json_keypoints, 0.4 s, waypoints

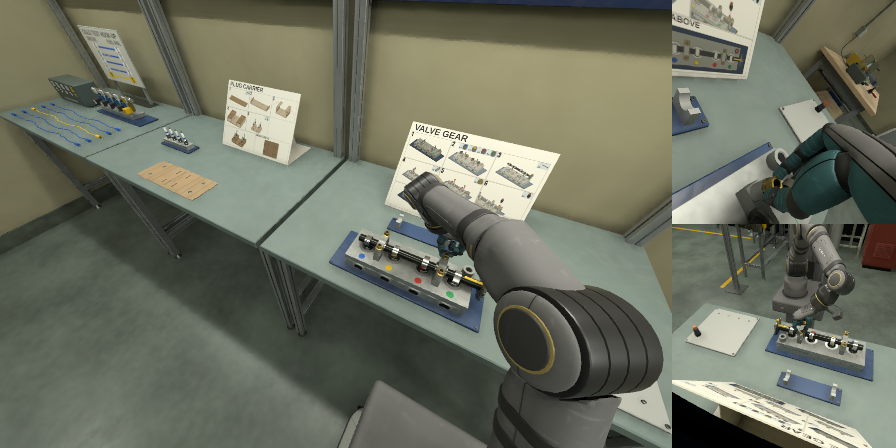R 480 141 108, 0 1 -100, 31 -95 -1, 2, tips 11 29 104, 13 50 105, 6 37 53. Base. Camera 10 199 596, 61 34 -71, 49 -87 0
{"arm": {"points": [479.9, 139.6, 228.0, 476.5, 151.3, 108.1, 483.5, 129.9, 107.9], "thumb": [11.2, 28.6, 104.2], "index": [13.2, 49.8, 104.8], "middle": [5.7, 37.5, 53.0]}, "base": [0.0, 0.0, 0.000]}

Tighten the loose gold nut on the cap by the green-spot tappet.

{"arm": {"points": [480.9, 139.6, 228.1, 470.8, 148.8, 108.1, 490.6, 131.0, 108.0], "thumb": [12.1, 25.5, 104.4], "index": [13.1, 53.4, 104.9], "middle": [5.7, 37.1, 53.6]}, "base": [0.1, 0.0, 0.000]}
